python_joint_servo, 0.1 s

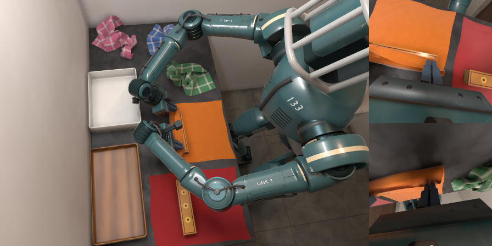R joints 74 27 -90 75 104 -103 49, 413 -148 51, -57 -1 -82, 1 -100 0, 3. L joints 75 7 -91 62 -73 100 -124, 414 15 51, -57 0 -82, 0 100 0, 2. Torso joints 322. Camera 511 372 1063, -12 -40 -91, -99 15 6
right.servo_j([1.296, 0.478, -1.570, 1.310, 1.818, -1.805, 0.851])
right.gripper.move(0.003)
left.servo_j([1.307, 0.125, -1.588, 1.075, -1.282, 1.751, -2.164])
left.gripper.move(0.002)
torso.move(0.322)

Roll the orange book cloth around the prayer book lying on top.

right.servo_j([1.303, 0.504, -1.566, 1.367, 1.797, -1.777, 0.876])
right.gripper.move(0.006)
left.servo_j([1.318, 0.148, -1.590, 1.137, -1.303, 1.722, -2.129])
left.gripper.move(0.000)
